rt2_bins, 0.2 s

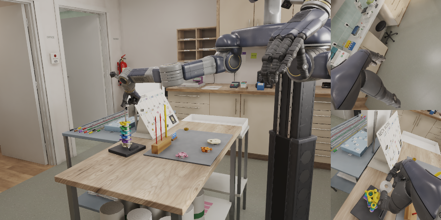R 467 -604 260, 26 -31 -91, -76 -65 0, 14, tips 17 26 107, 18 64 108, 6 45 66, -10 42 58, -21 41 53. L 363 380 499, 0 0 -100, -100 0 0, 96, tips 15 12 123, 21 -106 124, 4 -106 125, -13 -107 122, -28 -104 102. Base. Camera 831 805 565, -38 -90 -23, -92 40 -4

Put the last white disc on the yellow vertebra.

0 134 126 124 128 128 128 227 128 128 128 128 128 128 128 128 128 128 128 128 128 128 128 128 128 128 128 128 128 0 128 128 128 128 128 128 128 128 128 128 128 128 128 128 128 128 128 128
